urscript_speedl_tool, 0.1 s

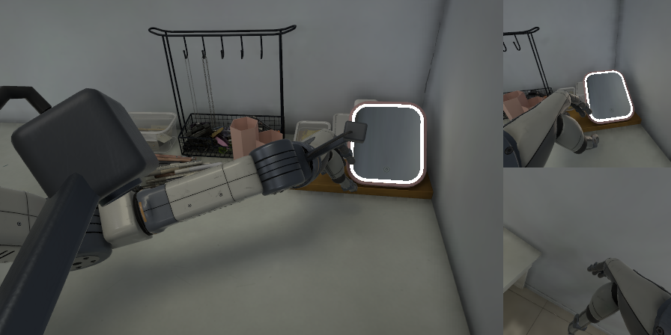R 25 217 -23, 0 100 0, 98 0 -19, 96, tips 15 -12 123, 21 106 124, 4 106 125, -13 107 122, -28 104 102. L 140 396 512, 59 79 19, -1 24 -97, 41, tips 15 -20 125, 24 -74 126, 6 -77 125, -10 -40 66, -22 -39 60. Camera 474, -4 59 81, 100 7 0

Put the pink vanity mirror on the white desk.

speedl(in_tool([0.000, 0.000, 0.000, 0.00, 0.00, 0.00]), a=5) # right
rq_move(0) # right
set_thumb([0.000, 0.000, 0.000]) # right
set_index([0.000, 0.000, 0.000]) # right
set_middle([0.000, 0.000, 0.000]) # right
set_ring([0.000, 0.000, 0.000]) # right
set_little([0.000, 0.000, 0.000]) # right
speedl(in_tool([0.001, -0.029, -0.003, 0.06, 0.36, -0.64]), a=5) # left
rq_move(166) # left
set_thumb([0.000, 0.023, 0.000]) # left
set_index([0.000, 0.032, 0.000]) # left
set_middle([0.000, -0.031, 0.000]) # left
set_ring([0.000, 0.000, 0.000]) # left
set_little([0.000, 0.000, 0.000]) # left
